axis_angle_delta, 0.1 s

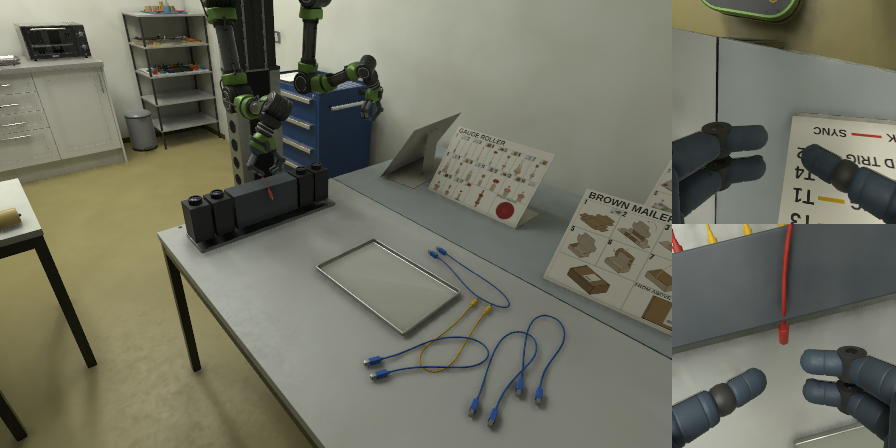R 505 -318 921, 2 9 -100, 16 98 9, 22, tips 0 -20 130, 12 19 130, -12 19 131. L 369 321 972, 8 -14 -99, -6 99 -14, 22, tips 0 20 130, 12 -19 131, -12 -19 130. Base. Camera 1600 -966 1479, -64 57 -51, 65 76 3

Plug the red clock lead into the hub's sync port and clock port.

right position: 0.0 0.1 -0.3; rotation: 0.00 1.00 0.00 2.6; thumb: 0.0 0.0 0.0; index: 0.0 0.0 0.0; middle: 0.0 0.0 0.0
left position: 0.0 0.0 0.0; thumb: 0.0 -0.1 0.0; index: 0.0 0.0 0.0; middle: 0.0 0.0 0.1
base: 0.0 0.0 0.0
